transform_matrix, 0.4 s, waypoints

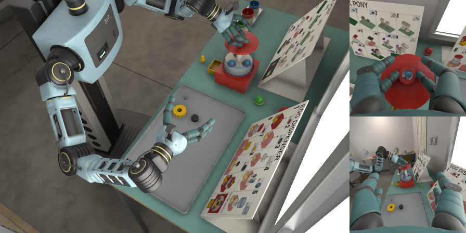R 530 -246 331, 21 98 -7, 97 -21 -12, 112, tips 19 -66 131, 19 66 131, -19 66 131, -19 -66 131. L 591 200 245, 80 5 -60, 6 -100 -1, 51, tips 19 34 131, 19 -34 131, -19 -26 131, -19 25 131. Base. Camera 705 -698 1061, -25 49 -83, 94 34 -7
right matrix: 0.136 0.969 0.207 0.530 0.040 -0.214 0.976 -0.246 0.990 -0.124 -0.068 0.331; gripper: 0.112; thumb: 0.019 -0.066 0.131; index: 0.019 0.066 0.131; middle: -0.019 0.066 0.131; ring: -0.019 -0.066 0.131
left matrix: 0.597 0.056 0.800 0.591 0.027 -0.998 0.050 0.200 0.802 -0.008 -0.598 0.245; gripper: 0.051; thumb: 0.019 0.034 0.131; index: 0.019 -0.034 0.131; middle: -0.019 -0.026 0.131; ring: -0.019 0.025 0.131
base: 0.000 0.000 0.000

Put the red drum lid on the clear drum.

right matrix: 0.138 0.969 0.207 0.532 0.042 -0.215 0.976 -0.243 0.990 -0.126 -0.070 0.330
left matrix: 0.597 0.056 0.800 0.593 0.028 -0.998 0.049 0.202 0.802 -0.007 -0.598 0.243; middle: -0.019 -0.013 0.128; ring: -0.019 0.013 0.129
